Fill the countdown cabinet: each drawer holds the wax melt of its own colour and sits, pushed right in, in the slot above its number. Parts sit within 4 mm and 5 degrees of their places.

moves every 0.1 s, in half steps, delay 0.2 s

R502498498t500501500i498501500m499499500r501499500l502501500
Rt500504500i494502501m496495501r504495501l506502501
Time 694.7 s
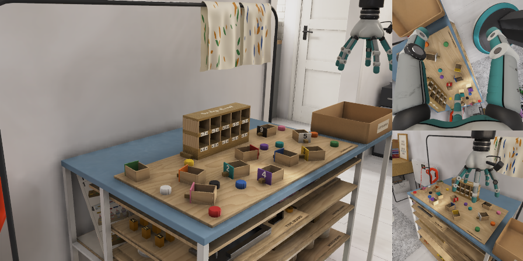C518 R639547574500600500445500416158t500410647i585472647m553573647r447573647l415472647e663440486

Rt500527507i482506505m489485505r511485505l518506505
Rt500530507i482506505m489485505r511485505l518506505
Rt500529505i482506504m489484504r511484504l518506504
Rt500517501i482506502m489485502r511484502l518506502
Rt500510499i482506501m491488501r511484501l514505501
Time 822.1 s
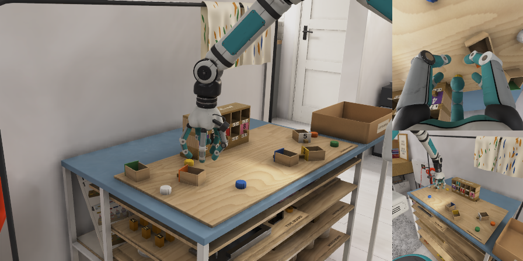C518 R501607518497600504409495542049t500465647i533489647m524533647r512483593l461487647e577478488

R427496411494504497500
R434498418496504499500
R445498430496504499500
R460498450
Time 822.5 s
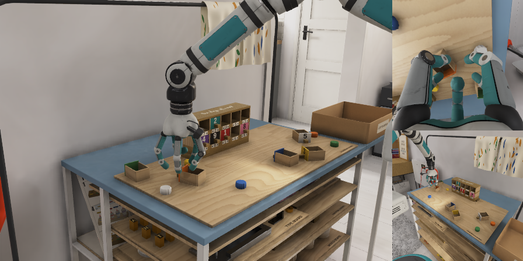C518 R487607500500600502410499544049t500465647i533489647m524533647r512483593l461487647e571485482

R474498468
R488496482
hold
hold
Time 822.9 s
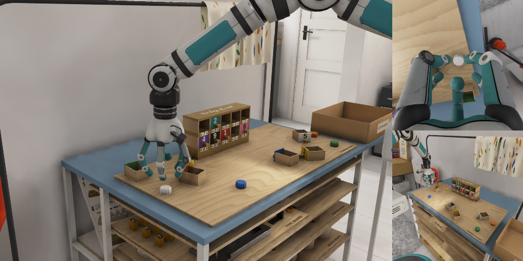C518 R479607490500600500411500545049t500465647i533489647m524533647r512483593l461487647e566491476

R504498503
hold
hold
hold
hold
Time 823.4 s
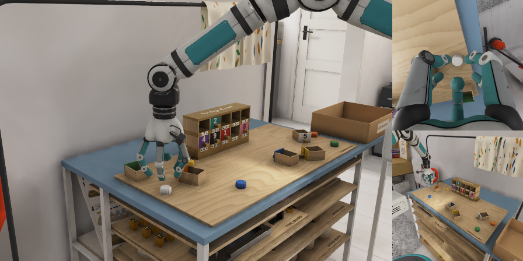C518 R479607490500600500411500545049t500465647i533489647m524533647r512483593l461487647e566491476

hold
R504512503
R504528503
R502540502
R502544500
R504538501
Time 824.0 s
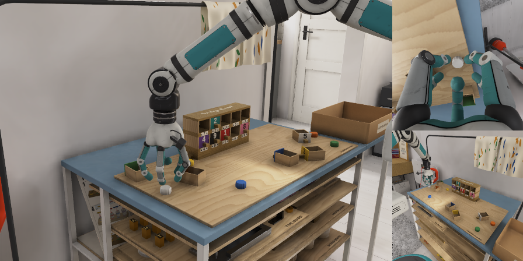C518 R479612490500600500411500545049t500465647i533489647m524533647r512483593l461487647e564495476

R504528501
R502512500
hold
R502498500
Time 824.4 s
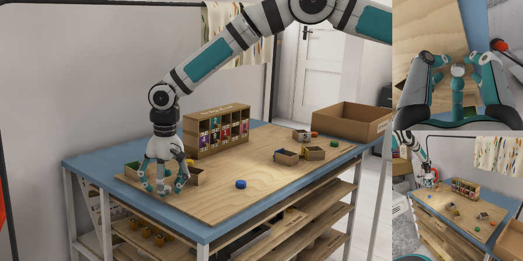C518 R479619490500600500411500545049t500465647i533489647m524533647r512483593l461487647e563498477

hold
Rt500511500i491503500m494491500l510504500
Rt500514500i493502501m496494502l507503502
Rt500512500i492502501m496494502l507503502
Ri491503499m495494501l508502501
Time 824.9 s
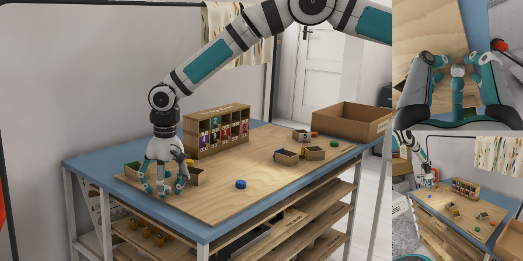C518 R479619490500600500411500545046t500468647i531490647m523532647r512483593l463488647e563499477

Ri493502499m494492500l510503499
Rm493491499l511503498
Rm494491498l509503498
hold
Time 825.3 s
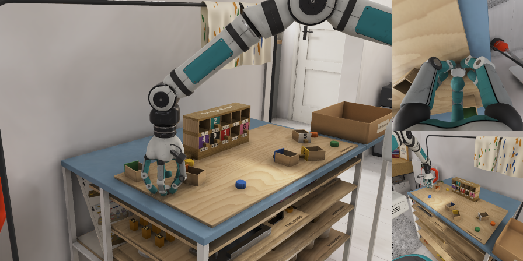C518 R479619490500600500411500545031t500480647i521493647m517523649r512483593l473491649e563499477

Rm496495498l505502499
Rm494493496l508503497
Rt500500499m492491494l510504496
Rt500501499m490489493l512505495
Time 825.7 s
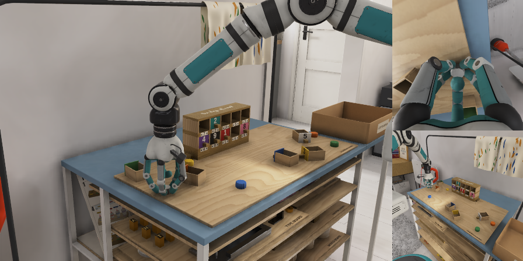C518 R479619490500600500411500545026t500480647i520493647m513517648r512483593l480493648e563498477

Rt500502498i499501500m489488492l514506493
R502494500t500503498i499502499m488488491l515507491
R502474500
R506452503
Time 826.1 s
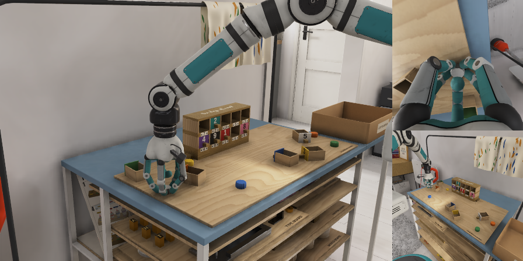C518 R479619490500600500411500545026t500479646i520493647m513516647r512483593l481493648e563498477

R526440520498502500500
R547440543498504500500
R572458566498506500500
R590482581500506498500
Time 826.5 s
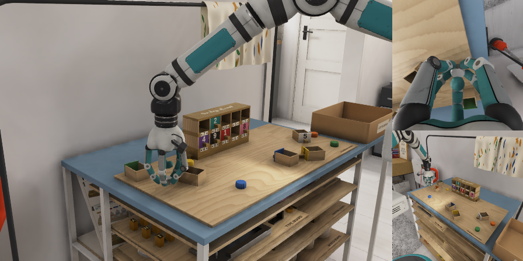C518 R481611492500600500411500546025t500480646i520494647m513516647r512483593l481493647e566492477

R599492588500508498500
R601492588498508498500
R601492588498506498500
R599494588500506500500
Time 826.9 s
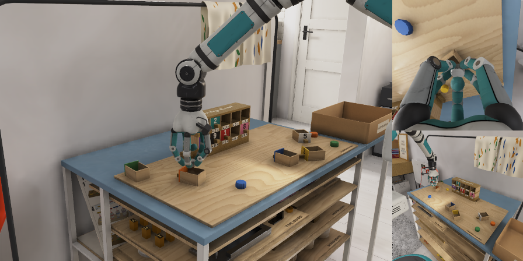C518 R499606508500600499414501550025t500480646i520494647m513516647r512483593l481493647e575479485

R599494588500508500500
R599494588498508498500
R599494588498508498500
R599494588500506498500
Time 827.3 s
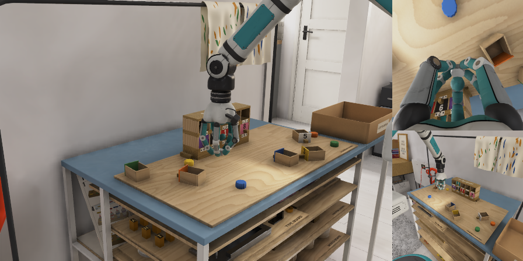C518 R523604530500600498417501555025t500480646i520494647m513516647r512483593l481493647e588470497

R599492588500506498500
R599492588500508498500
R599494588500508500500
R599494588500508500500
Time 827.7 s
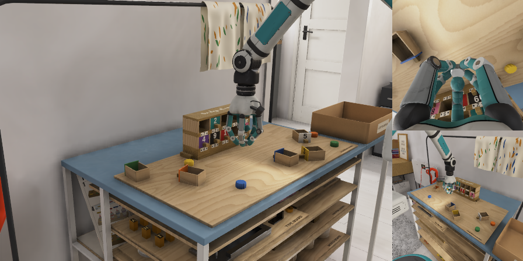C518 R541603547501600497419503559025t500480646i520494647m513516647r512483593l481493647e596468504

R599494588500508498500
R599494588500506498500
R599494588498506498500
R597494588500508498500
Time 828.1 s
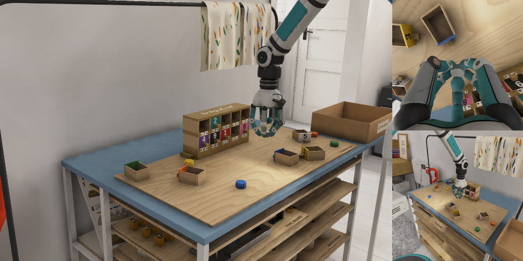C518 R565602569501600496423503564025t500480646i520494647m513516647r512483593l481493647e609468515

R597494588500508498500
R597492586500506500500
R592494579500506500500
R581494572500506498500
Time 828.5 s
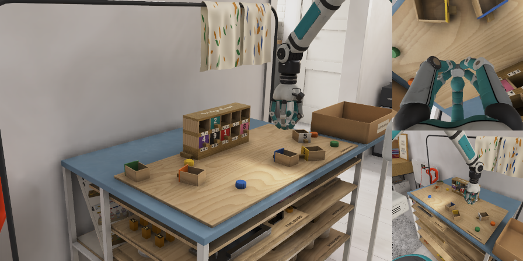C518 R586601589501600495427504568025t500480646i520494647m513516647r512483593l481493647e619471524

R560496552500504498500
R540496534500504498500
R520496515
R506498503
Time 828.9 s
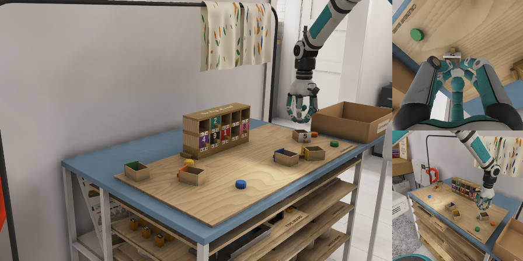C518 R601600602501600494429505570025t500480646i520494647m513516647r512483593l481493647e624475529

R500498498
hold
hold
hold
R499498496
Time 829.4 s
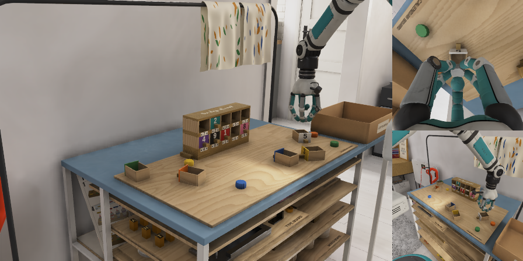C518 R603600605501600494430505571025t500480646i520494647m513516647r512483593l481493647e625476530

hold
R499498496
hold
hold
hold
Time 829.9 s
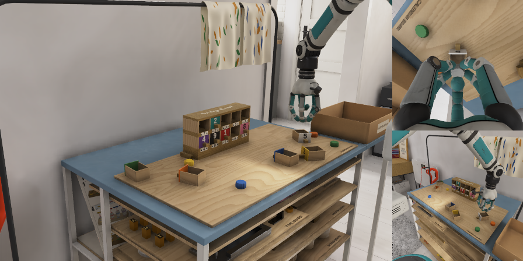C518 R603600604501600494430505571025t500480646i520494647m513516647r512483593l481493647e625476530

R500520498
R500540500
R500546500
R500538498
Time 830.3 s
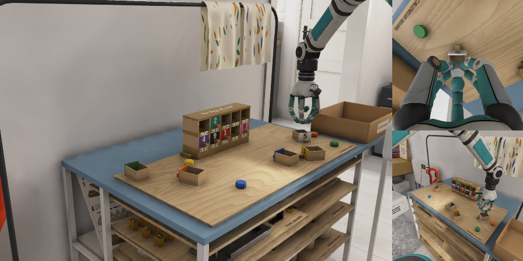C518 R603605604502600494430505571025t500480646i520494647m513516647r512483593l481493647e624478532

R503522496
hold
hold
hold
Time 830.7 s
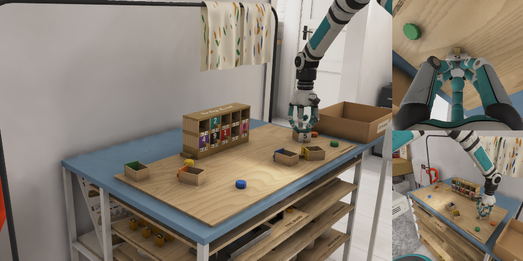C518 R603611604501600494430505571025t500480646i520494647m513516647r512483593l481493647e624481534

Rt500487499i507498499m505506499l493498499
Rt500490497
Rt500488498i507498499m504506499l493498499
Rt500493501i510497501m505507500l492497500
Rt500496503i507497501m506509500l490497500
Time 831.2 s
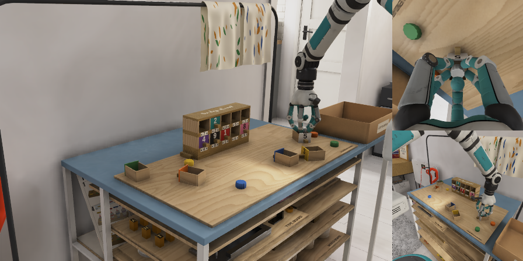C518 R603610604501600494430505571034t500471644i524493646m515519646r512483593l478492646e624481534

Rm506510501l489497501
Rl491498501
hold
Rl497499500
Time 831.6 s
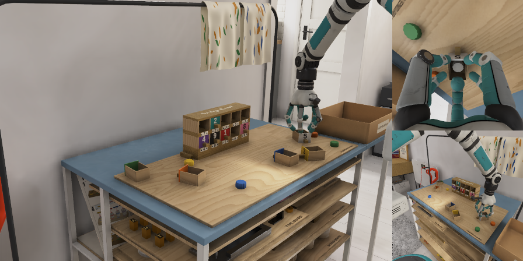C518 R603610604501600494430505571046t500465646i532489646m522530647r512483593l466489646e624481534

hold
hold
R502496482510500501500
R505494466522500503500
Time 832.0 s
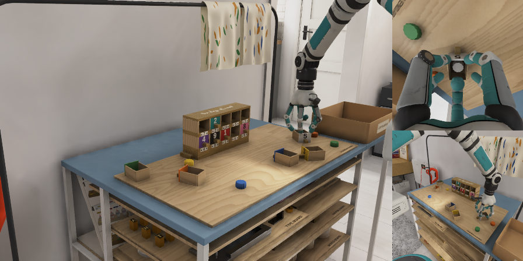C518 R603610604501600494430505571048t500465646i533489646m523532647r512483593l462487647e624481534

R506502458532500504500
R505516462536500505500
R503524476529500506500
R502524488522500505500
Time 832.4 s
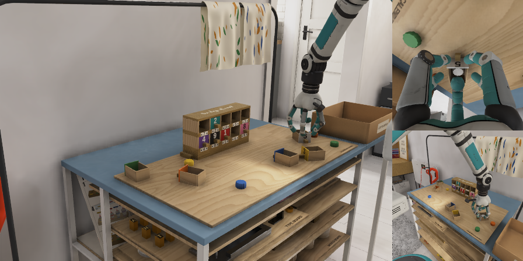C518 R604611598499599512430491571048t500465646i533489646m523533647r512483593l461487647e624473528

R503514494512500502500
hold
hold
R500498500
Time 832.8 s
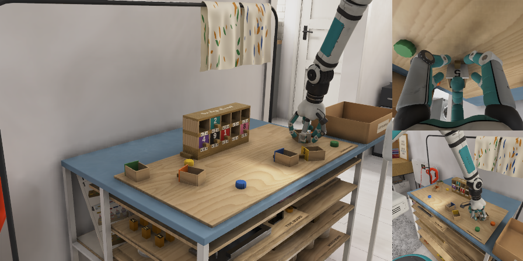C518 R604616596496597525430480569048t500465646i533489646m523533647r512483593l461487647e624471526

Rm494491500l509503500
hold
Rm494492499l510503500
hold
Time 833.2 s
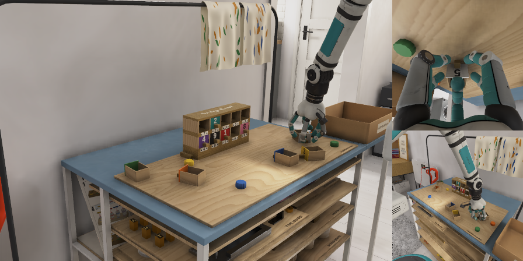C518 R604615597497597525430480569045t500465646i533489646m521529647r512483593l465489647e624471526

Rm496495499l508503499
Rm494493498l511505497
Rm492491497l513506496
Rm490490496l514506495
Rm489489494l515507493
Rm488488493l515508493
hold
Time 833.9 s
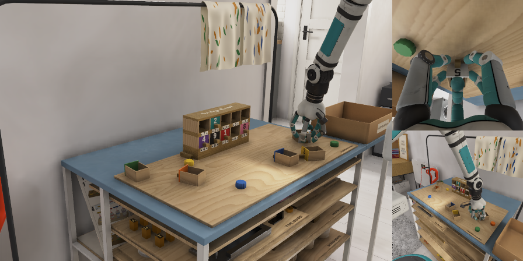C518 R604615597497597525430480569042t500465646i533489646m519525648r512483593l471490648e624471526

hold
R503478496
R499454496500498500500
R485432490502492500500
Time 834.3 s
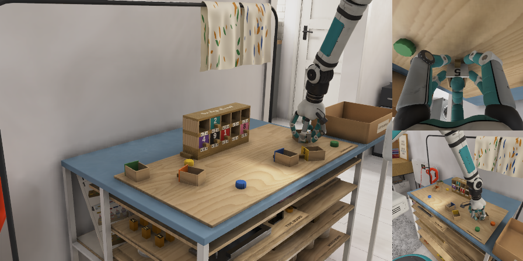C518 R604614596497597525430480569042t500465646i533489646m519524648r512483593l471489648e624470525

R465428475502484500500
R433442457502468500500
R407464439502456500500
R396472433502450502500
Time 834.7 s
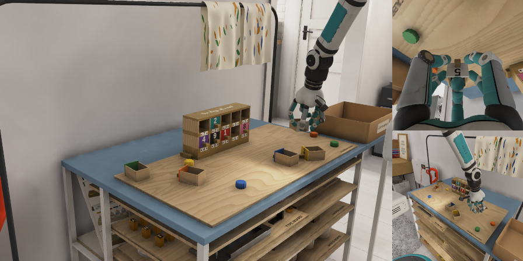C518 R596600591493596526422479558042t500465646i533489646m519524648r512483593l471489648e624461515

R396472431502448502500
R398474432502448502500
R398474436502450502500
R401478452499456504500
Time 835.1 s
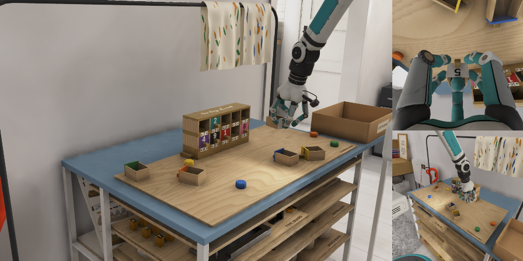C518 R576595578484596523407478529042t500465646i533489646m519524648r512483593l471489648e620458508

R413482472499466504500
R436488499500480502500
R460494515500492502500
R480498513
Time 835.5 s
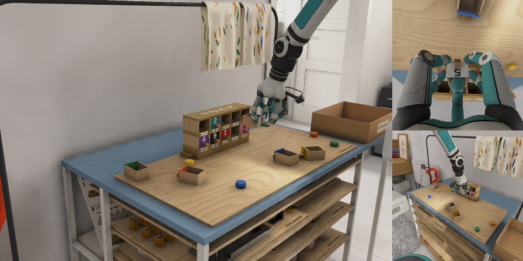C518 R554591570477596518403477500042t500465646i533489646m519524648r512483593l471489648e613458503

hold
R502498500
hold
R502498500
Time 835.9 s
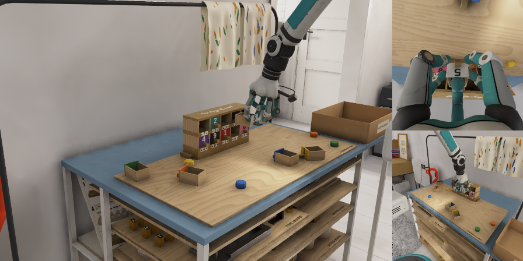C518 R551591572476596518403476499042t500465646i533489646m519524648r512483593l471489648e611459504

hold
R502498500
R504498503
hold
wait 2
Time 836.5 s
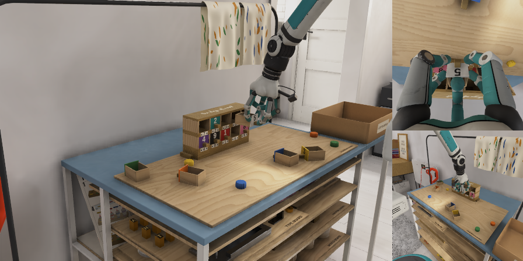C518 R552591572476595518403476499042t500465646i533489646m519524648r512483593l471489648e612459505

R496498503
R489498509500502498500
R488498511
R493498509
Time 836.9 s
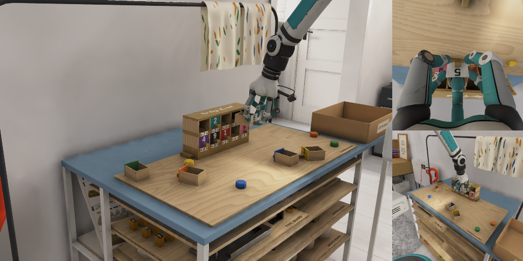C518 R551591573476596518403476500042t500465646i533489646m519524648r512483593l471489648e611459505

R501498508
R503498508500502500500
R499498506500504500500
R496498503500506500500
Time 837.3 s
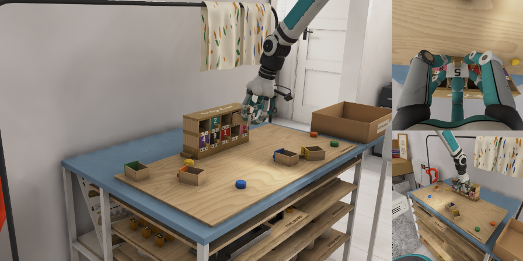C518 R549591575477596518403477501042t500465646i533489646m519524648r512483593l471489648e610461506

R489498505500510502500
R483500504502514502500
R481500507502514502500m494502499l500504499
R481502509502512502500m491502498l501506499
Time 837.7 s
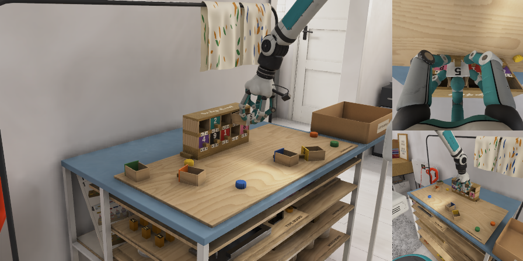C518 R547591576478596520403476508042t500465646i533489646m521522647r512483593l472489647e609462506

R482500514503508504500m488501496l502508497
R484500514505504505500m487498495l506508496
R486500514505502505500m487493494l511507495
R488500513505500505500m489488494l515504494
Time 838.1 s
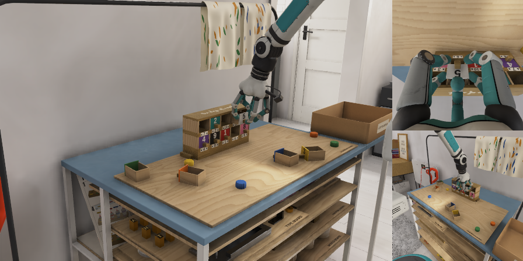C518 R543592579477595523404474513043t500465646i533489646m516528647r512483593l467493647e606463507

R495500507
hold
hold
hold
